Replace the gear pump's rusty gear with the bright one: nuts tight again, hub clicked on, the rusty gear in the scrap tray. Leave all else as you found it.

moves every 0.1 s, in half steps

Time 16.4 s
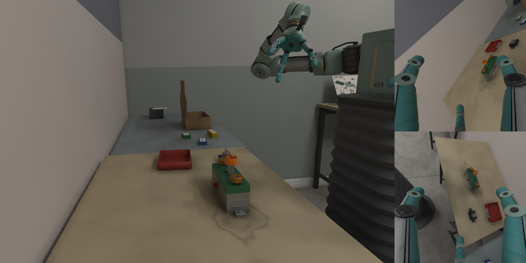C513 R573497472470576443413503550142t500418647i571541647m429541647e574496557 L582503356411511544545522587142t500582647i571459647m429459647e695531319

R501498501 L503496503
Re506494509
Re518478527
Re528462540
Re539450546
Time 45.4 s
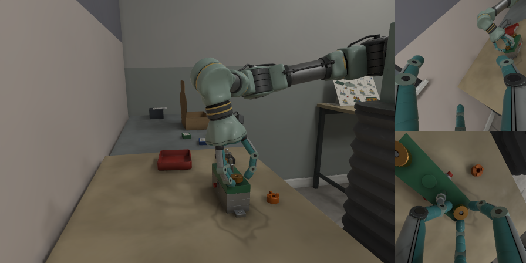C513 R521562396524597500545488412037t500473646i523513646m477513646e544510456 L568503303411511544545521587142t500582647i571459647m429459647e680531266

hold
Rt500500501i498499500m501499501
Rt500504500i496498500m503498500
R503500503t500505500i496498500m503498500
R504500501499496501500t500505500i496498500m504497500
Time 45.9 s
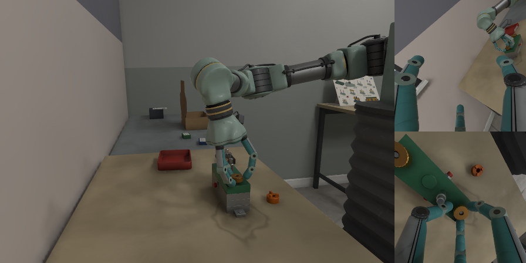C513 R521562396524597500545488412031t500476646i520512647m479512646e544510456 L568503303411511544545521587142t500582647i571459647m429459647e680531266

Rt500505500i498499500m504498500
Rt500505500i501500500m501499500
R501500501499496499500t500504498i493496497m506497497
R501500501499494499500t500510495i485491493m514492493
R503500500499492499500t500516491i478487487m522488487
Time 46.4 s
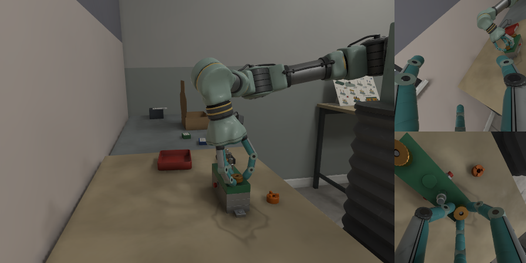C513 R521562396524597500548488413026t500480646i519511646m481510646e544510456 L568503303411511544545521587142t500582647i571459647m429459647e680531266

R503498500500482500500t500516492
R503498500500466500500m521489489
R501496499500430500500t500515493i479489488
R503496497500394500500m521490489
R504496496500364500500t500513494i481489490m519491490
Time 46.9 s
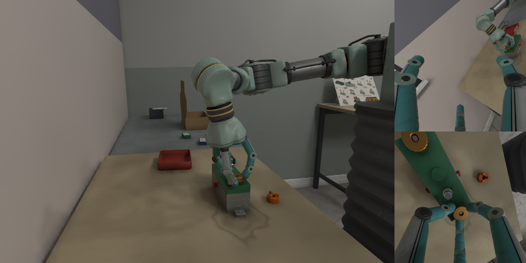C513 R521562395523597507573488432024t500481646i518511646m482509645e543505452 L568503303411511544545521587142t500582647i571459647m429459647e680531266

R506496497500350500500t500511495i485491492m516494493
R507496499500344500500t500512494i483489490m518493491e496456467
R507496499500344500500t500514493i480488489m520492490
R507496501500344500500i481489489m519492490
R508496503500344500500t500510496i485492493m514494494
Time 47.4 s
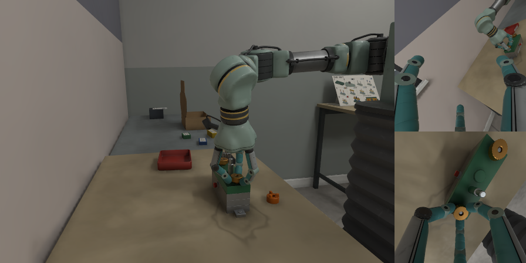C513 R521562395505597523595488529024t500481645i518511646m482510646e542496448 L568503303411511544545521587142t500582647i571459647m429459647e680531266

R507496504500344500500t500511495i484491492m515494493
R507496504501344499500t500510496i486491493
R507498507501344499500t500511495i485490492m516494492
R507498507500344500500t500513494i483489490m518493491e502478554
R506498509500344500500t500515493i481488489m520491489e504486561
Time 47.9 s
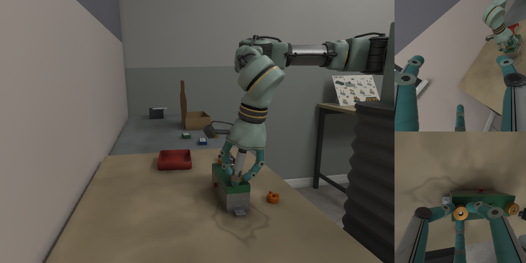C513 R522562395482597516519488597025t500480646i518511646m482510646e542489454 L568503303411511544545521587142t500582647i571459647m429459647e680531266

R503496509500346500500i480488489m521491489
R503496509500352500500i480488488
R501496507500364500500t500514494i482489490m519493491
R501496507500400500500t500515492i481488488m521491489
R500498506500440500500
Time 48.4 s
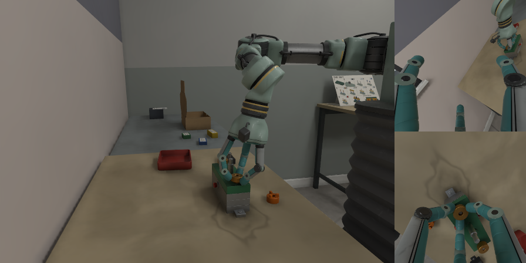C513 R522562395477597494430488570024t500480646i518511646m482510646e544486467 L568503303411511544545521587142t500582647i571459647m429459647e680531266

hold
Rt500515493m521492489
hold
hold
R501496504499502501500t500509496i488492494m513495494
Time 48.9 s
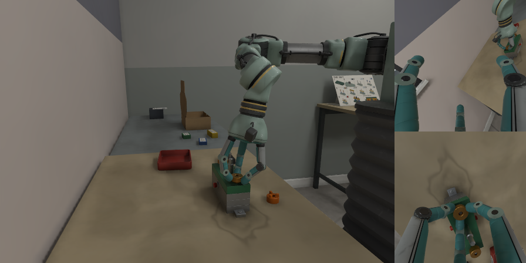C513 R522562395478597491422488562024t500480646i518510646m482510645e544486468 L568503303411511544545521587142t500582647i571459647m429459647e680531266

R501496504499506501500t500502499i498499499m502499499
R501496501499516501500t500499500i501501500m499501500
R501498501500534503500t500498500i502501500m498502500
R503498500500572508500t500497500i502502500m497502500
R504496499500610517500
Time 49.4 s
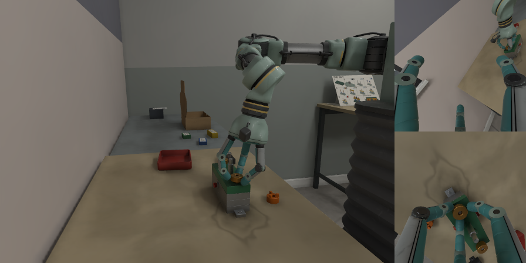C513 R522562396474597497439487578032t500476646i520512646m479511646e544486466 L568503303411511544545521587142t500582647i571459647m429459647e680531266

R506496494503638525500m499501500
R504494493508650528500i501501500
R500494492510656521500t500499500i501500500m500501500
R499494493508656514500i502500500m499501500
R497496497504656507500t500498500e504532407
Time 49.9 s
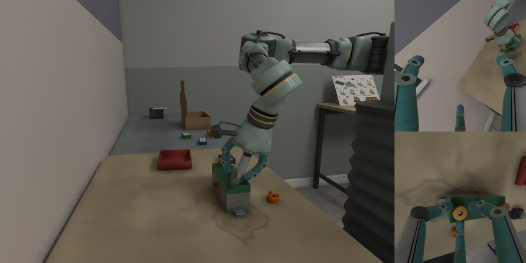C513 R521561395476592531538479590035t500475646i522513646m478513646e542487446 L568503303411511544545521587142t500582647i571459647m429459647e680531266

R496498499503656503500i501501500
R496498501501656501500i501501500m499501500
R494498503500656500500m499501500
R496498504497654503500m499501501
R496498507493654504500e500552517
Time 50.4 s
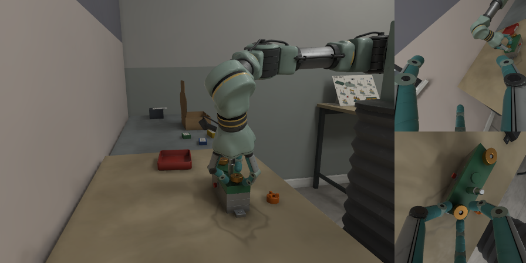C513 R521561395515592537598480509038t500473646i523514646m476514646e543494436 L568503303411511544545521587142t500582647i571459647m429459647e680531266

R499500510489652511500e498562558
R498502513484650518500e499574591
R501500513486648523500e502576599
R501500513490644521500t500499501e509578592
R503498509496608513500e511560559
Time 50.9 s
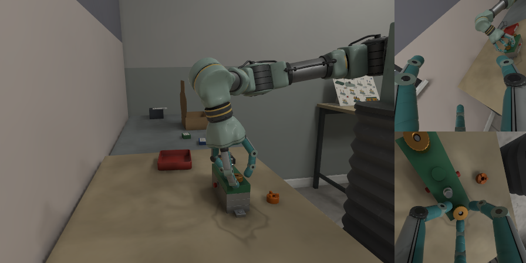C513 R521562396526597504561487422038t500474646i523514646m476514647e543507452 L568502304411511544545522587142t500582647i571459647m429459647e680531266

R501498504499564507500
R501498501
hold
Rt500499501
hold
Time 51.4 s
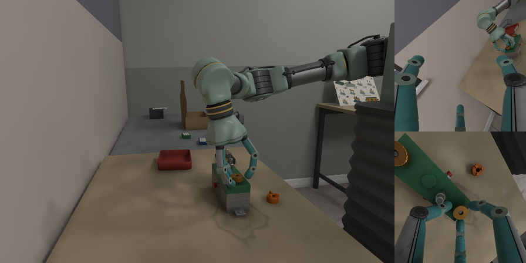C513 R521562395524597499546488412038t500473647i523514646m476514647e544512456 L568503303411511544545521587142t500582647i571459647m429459647e680531266

Rt500505500i496498500m505497500
Rt500506500
R503500503500498500500t500506500m505497500
Rt500506500i496498500m505497500
R501498501500496500500t500506500i496498500m505497500
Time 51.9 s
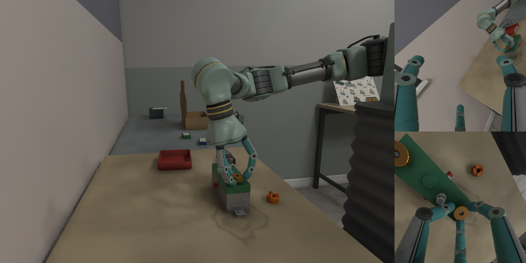C513 R521562396524597500546488412027t500480647i520512647m481511647e544512456 L568503303411511544545521587142t500582647i571459647m429459647e680531266

Rt500503498i497498499m504498498
R504500501499496499500t500509495i489493494m512493493
R504500501499494499500t500516491i481489489m519488488
R504498501500486500500t500518491i479488488m522487487
R503496500500472500500m521488488
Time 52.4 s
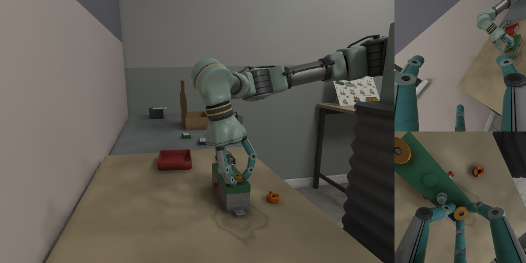C513 R521562396524597501551488415024t500481646i518511646m483510646e544511455 L568503303411511544545521587142t500582647i571459647m429459647e680531266

R503496500500446500500
R503496497500408500500i481488489
R506496497500376500500
R506496497500356500500
R507496499500346500500
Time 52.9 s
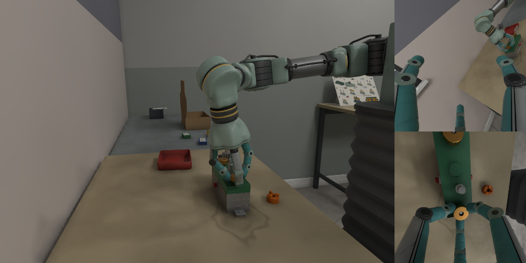C513 R521562395517597516594488468024t500481646i518511646m483510646e543503450 L568503303411511544545521587142t500582647i571459647m429459647e680532266

R507496499499344499500e496456476
R508496500500344500500
R508496503501344499500
R508496503500344500500
R507496504501344499500
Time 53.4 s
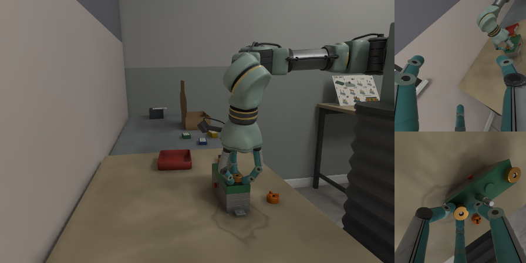C513 R521562395494597523572488568024t500481646i518511646m483510646e542494449 L568503303411511544545521587142t500582647i571459647m429459647e680531266

R507496507500344500500e500474540
R506496509500344500500e501478547
R506496509500344500500e504480561
R503496509500344500500t500517492i481487489m522489488e505484562
R503496509500348500500
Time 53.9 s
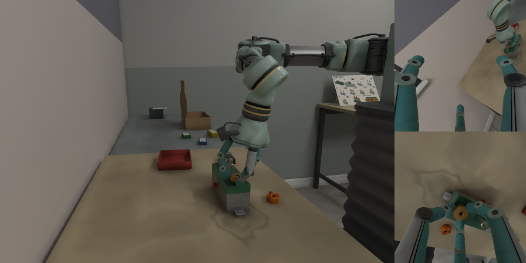C513 R522562395477597506474488596024t500481646i518511646m483510646e542489459 L568503303411511544545521587142t500582647i571459647m429459647e680532266

R501496510500358500500
R500496508499384501500
R500496506499426501500
hold
R500496503500488500500
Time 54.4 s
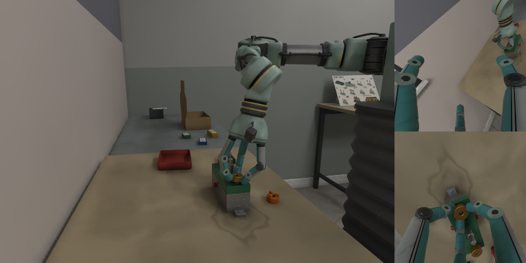C513 R522562396478597491423488563024t500481646i518510646m483510646e544487469 L568503303411511544545521587142t500582647i571459647m429459647e680531266

hold
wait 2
Rt500514494i484490491m517491491
R500496503499504501500t500505498i494496497m507496497
R500496503500516503500t500499500i501500500m499500500
R501498501500534503500t500498500i502501500m499501500
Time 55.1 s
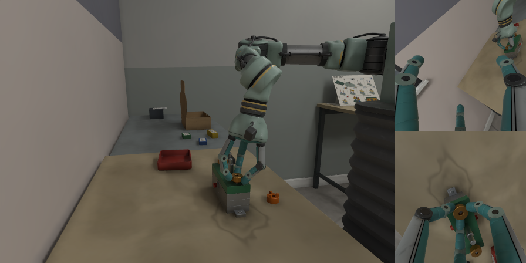C513 R522562396478597491424488564026t500479647i519510646m482510646e544487469 L568503303411511544545521587142t500582647i571459647m429459647e680531266

R503498500500572508500t500498500i502502500m498502500
R503496497500610517500t500497500i503503500m497502500
R503496494503638525500t500496499i504503500m496502500
R504494493508650528500t500496499i502501500
R501494493508654523500
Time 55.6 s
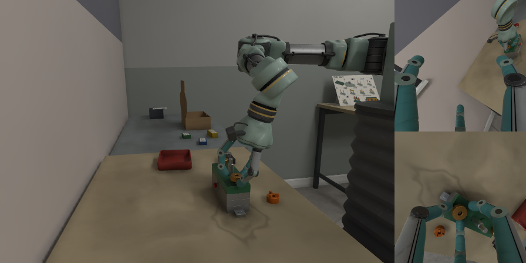C513 R521561395469594513485482597036t500474646i524513646m478513647e542487456 L568503303411511544545521587142t500582647i571459647m429459647e680531266

R500494494508656514500t500499500e501524390
R497498497504656507500m499500500
R496498499503656503500
R496498501501656501500
R496498501500656500500
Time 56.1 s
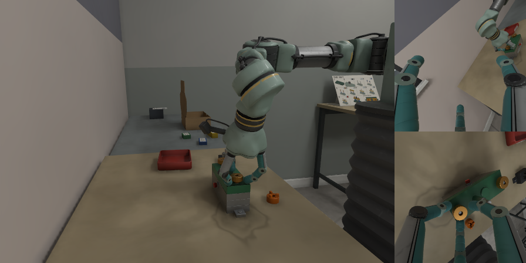C513 R521561395494591540579480558038t500473646i523513646m477513647e543492438 L568503303411511544545521587142t500582647i571459647m429459647e680531266

R496498504497654500500
R496498507493654504500
R497500508487652510500e498560552
R500502511484650518500e499576585
R501502513487650521500e505582596
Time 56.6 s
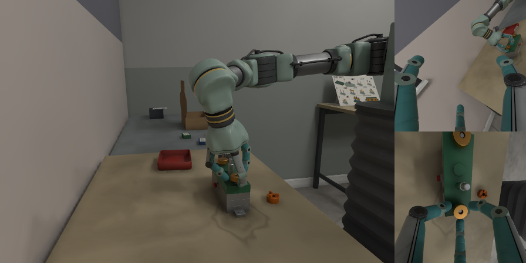C513 R521561395527594521590483460038t500473646i523513646m477513647e543502443 L568503303411511544545521587142t500582647i571459647m429459647e680531266

R501498513493644521500e512582586
R501498510497608514500t500500501
R500498506499564507500
hold
hold
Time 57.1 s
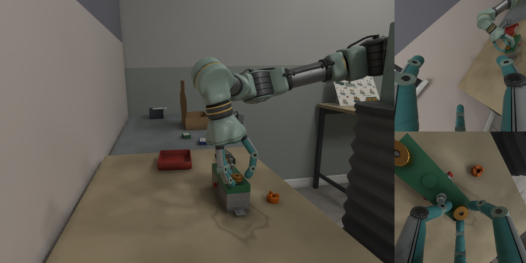C513 R521562396524597499546488412037t500473647i523513646m477513647e545513455 L568503303411511544545521587142t500582647i571459647m429459647e680531266

hold
R503498503
Rt500506500i496498500m505498500
R503498503500498500500
Rt500506500i496498500m505498500e499492499
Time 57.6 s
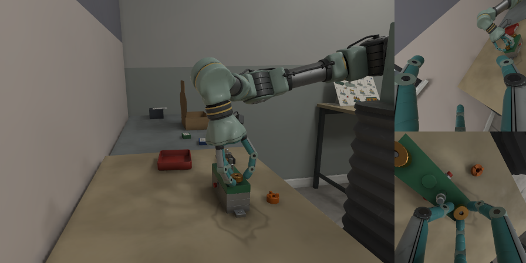C513 R521562396524597499546488412029t500479647i521512646m481512647e545513455 L568503303411511544545521587142t500582647i571459647m429459647e680531266

R503498503500496500500t500506500i496498500m504497500
Rt500501500i496498500m505497500
R503498503499496501500t500506497i493496497m507496496
R504498501499496501500t500512493i486492492m515491491
R503498503500494500500t500514493i484491491m516491490
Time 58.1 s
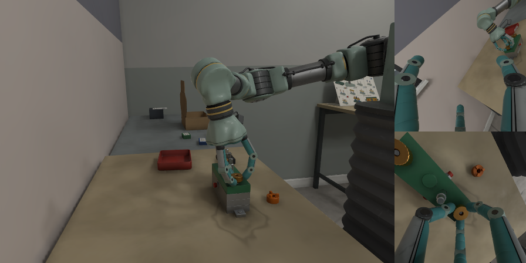C513 R521562396524597500548488413024t500480646i518511646m482510646e544512455 L568503303411511544545521587142t500582647i571459647m429459647e680531266

R501496501500486500500t500513494i486492492m515492492
R501496501500474500500t500512495i487492493
R503496500500448500500i487491493
R503496497500408500500
R504496496500374500500
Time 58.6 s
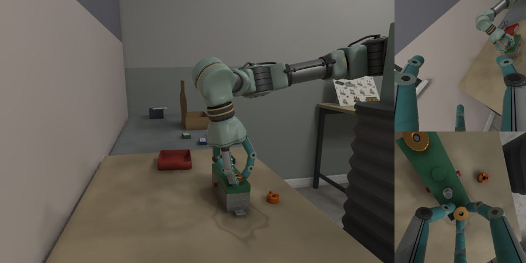C513 R521562395523597508574488434024t500481646i518510646m483510646e543509453 L568503303411511544545521587142t500582647i571459647m429459647e680531266

R506496497500354500500
R506496497500348500500t500513494i485491492m516491492
R506496500499346499500t500514493i484490491m517491491
R507496501499344499500t500515493i483490490m518490490
R508496503500344500500i482489490m519490490
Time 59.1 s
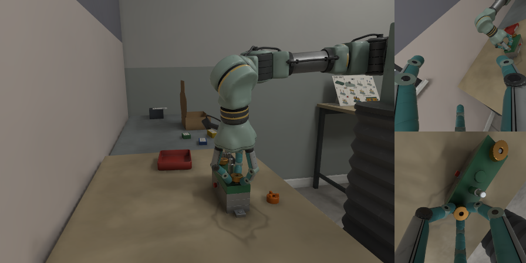C513 R521562395505597523594488531024t500481646i518510646m483510646e542497448 L568503303411511544545521587142t500582647i571459647m429459647e680531266

R508496503500344500500t500515493e498466516
R507496504500344500500e497472528
R507496507501344499500
R507496507500344500500
R506496509500344500500t500517492i481488488m521488488
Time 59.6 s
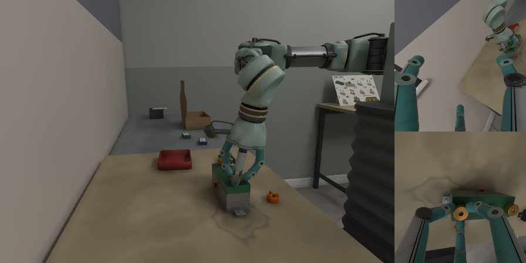C513 R522562395481597515517488598024t500481646i518510646m483510646e542491454 L568503303411511544545521587142t500582647i571459647m429459647e680531266

R503496509500344500500
R503496509500348500500
R501496510500358500500
R501496507499384501500
R500496506499426501500
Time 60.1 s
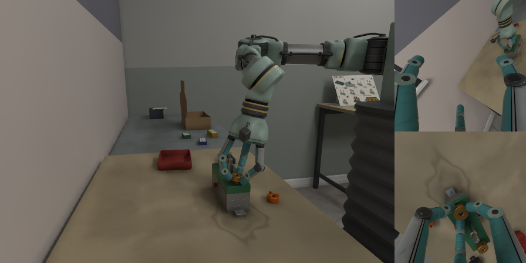C513 R522562396477597493429488569024t500481646i518510646m483510646e543487466 L568503303411511544545521587142t500582647i571459647m429459647e680531266

hold
R500496503500488500500
hold
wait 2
Rt500514494i484491491m516490491
R500496503499504501500t500505498i494496497m506496497
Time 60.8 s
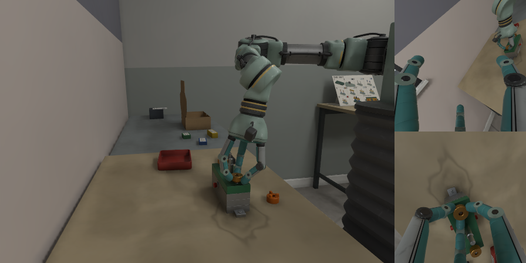C513 R522562396478597491423488562024t500481646i518510646m483510646e544487469 L568503303411511544545521587142t500582647i571459647m429459647e680531266

R501496501500516503500t500499500i501500500m500501500
R501496501500534503500t500498500i502501500m499501500
R503496500500572508500t500498500i502502500m498502500e493512465
R504496499500610517500t500497500i503503500m497502500
R506496494503638525500t500497499i502502500
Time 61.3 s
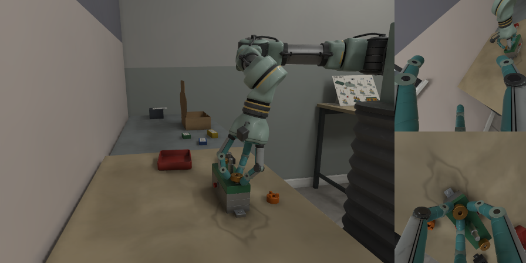C513 R522561396473596499447486583031t500476647i521511646m480512646e543488464 L568503303411511544545521587142t500582647i571459647m429459647e680531266

R504494493507650530500m498501500
R501496493508654523500t500498500m498501500
R499494493508656514500
R497496497506656506500i501501500
R496496499503656503500m499500500
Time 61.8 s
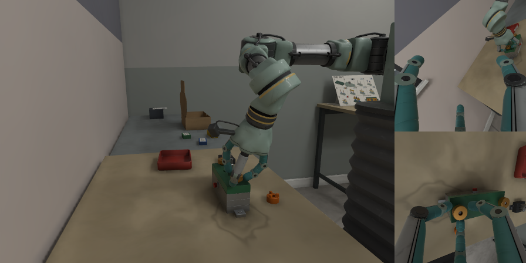C513 R521561395478592534548480586036t500474646i523513646m478514646e542489443 L568503303411511544545521587142t500582647i571459647m429459647e680531266

R496498501501656501500e509540441
R494498503500656500500
R496500504496654501500
R496498507493654504500
R497500508487652513500
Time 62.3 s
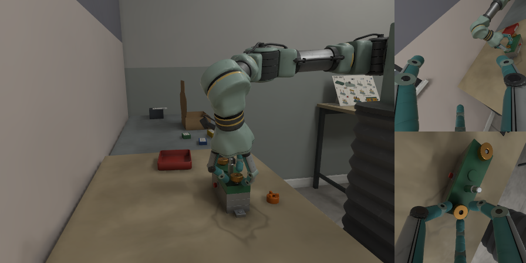C513 R521561395519592534598481499037t500474646i523513646m477513646e543497437 L568503303411511544545521587142t500582647i571459647m429459647e680531266

R500500511484650518500e501574586
R501500513486648523500
R501500513491644520500
R501498510496608513500
R500498506499564507500
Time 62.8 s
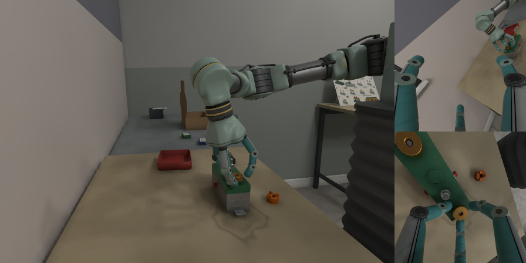C513 R521562396525597502555487418037t500474646i523513646m477513646e544511454 L568502304411511544545522587142t500582647i571459647m429459647e680531266

R501496501500526503500
hold
hold
hold
Rt500505500i497498500m504498500
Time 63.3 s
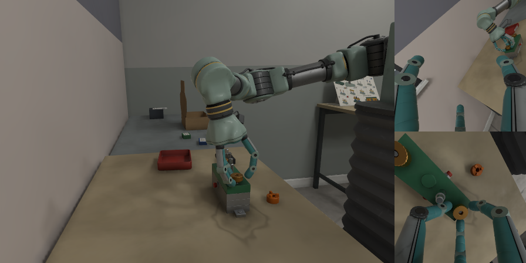C513 R521562395524597499546488412037t500474646i523513646m477513646e544513455 L568503303411511544545521587142t500582647i571459647m429459647e680531266

R501498504500498500500
Rt500505500i497498500m504498500e497488497
R501498501500496500500t500505500i497498500m504497500
Rt500505500i497498500m504497500
R503498503500496500500t500501500i499500500m501499500
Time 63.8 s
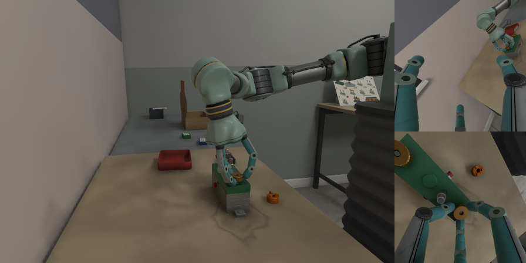C513 R521561396524597500547488413028t500480647i520511647m481511647e544511455 L568503303411511544545521587142t500582647i571459647m429459647e680531266

R504498501500496500500t500507496i492496496m508495495
R504498501500492500500t500513493i484491492m516491491
R503498500500478500500i485491493
R503496500497460500500m515492493
R504496499499422501500t500511495i487492494
